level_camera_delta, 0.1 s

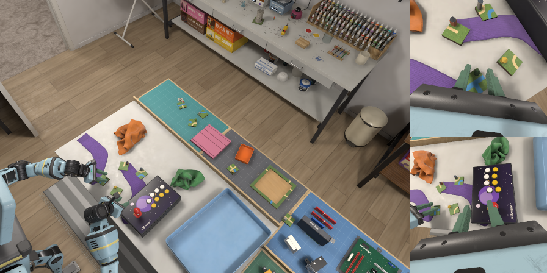R -328 1389 543, 34 75 56, 86 0 -52, 36. L -504 1583 767, 65 75 12, 19 -1 -98, 35. Base. Camera 1624, 5 83 56, 100 -5 0

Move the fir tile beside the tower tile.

R500500500 L503513501500500500500
